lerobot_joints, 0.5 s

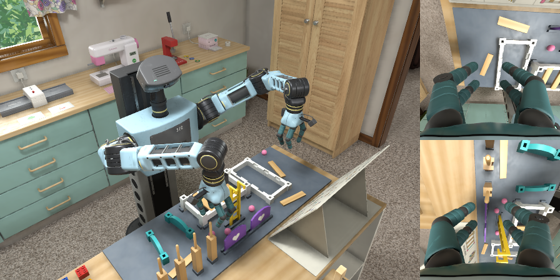R joints 124 18 -109 52 -60 104 29, 560 -161 200, -1 0 -100, -100 -5 1, 48, tips 19 -32 131, 19 32 131, -19 32 131, -19 -32 131. L joints 133 49 -111 82 -65 107 -57, 485 298 201, 0 0 -100, 3 -100 0, 39, tips 19 28 131, 19 -27 131, -19 -27 131, -19 27 131. Torso joints 445. Base. Camera 1069 -591 923, -63 53 -57, 66 75 -4
{"right_j1.pos": 123.9, "right_j2.pos": 18.3, "right_j3.pos": -109.1, "right_j4.pos": 52.1, "right_j5.pos": -59.9, "right_j6.pos": 104.0, "right_j7.pos": 29.1, "right_grip.pos": 43, "right_thumb_x.pos": 18.6, "right_thumb_y.pos": -32.0, "right_thumb_z.pos": 130.9, "right_index_x.pos": 18.6, "right_index_y.pos": 31.9, "right_index_z.pos": 131.2, "right_middle_x.pos": -18.6, "right_middle_y.pos": 32.3, "right_middle_z.pos": 131.0, "right_ring_x.pos": -18.6, "right_ring_y.pos": -32.3, "right_ring_z.pos": 131.3, "left_j1.pos": 133.3, "left_j2.pos": 48.8, "left_j3.pos": -110.7, "left_j4.pos": 81.6, "left_j5.pos": -64.6, "left_j6.pos": 106.6, "left_j7.pos": -57.0, "left_grip.pos": 35, "left_thumb_x.pos": 18.6, "left_thumb_y.pos": 27.6, "left_thumb_z.pos": 131.5, "left_index_x.pos": 18.6, "left_index_y.pos": -27.5, "left_index_z.pos": 131.2, "left_middle_x.pos": -18.6, "left_middle_y.pos": -27.3, "left_middle_z.pos": 130.9, "left_ring_x.pos": -18.6, "left_ring_y.pos": 27.1, "left_ring_z.pos": 131.4, "t1.pos": 445.0, "forward.pos": 0.0, "left.pos": 0.0, "turn_left.pos": 0.0}

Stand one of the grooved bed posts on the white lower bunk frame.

{"right_j1.pos": 120.5, "right_j2.pos": 22.2, "right_j3.pos": -110.7, "right_j4.pos": 60.6, "right_j5.pos": -62.2, "right_j6.pos": 96.9, "right_j7.pos": 34.7, "right_grip.pos": 43, "right_thumb_x.pos": 18.5, "right_thumb_y.pos": -31.9, "right_thumb_z.pos": 131.2, "right_index_x.pos": 18.6, "right_index_y.pos": 32.9, "right_index_z.pos": 131.1, "right_middle_x.pos": -18.6, "right_middle_y.pos": 32.2, "right_middle_z.pos": 131.2, "right_ring_x.pos": -18.6, "right_ring_y.pos": -32.4, "right_ring_z.pos": 131.5, "left_j1.pos": 133.3, "left_j2.pos": 48.8, "left_j3.pos": -110.7, "left_j4.pos": 81.5, "left_j5.pos": -64.6, "left_j6.pos": 106.7, "left_j7.pos": -57.1, "left_grip.pos": 35, "left_thumb_x.pos": 18.5, "left_thumb_y.pos": 27.4, "left_thumb_z.pos": 130.8, "left_index_x.pos": 18.6, "left_index_y.pos": -28.3, "left_index_z.pos": 131.4, "left_middle_x.pos": -18.6, "left_middle_y.pos": -28.1, "left_middle_z.pos": 131.2, "left_ring_x.pos": -18.6, "left_ring_y.pos": 27.0, "left_ring_z.pos": 131.5, "t1.pos": 445.0, "forward.pos": 0.2, "left.pos": 0.0, "turn_left.pos": 0.0}
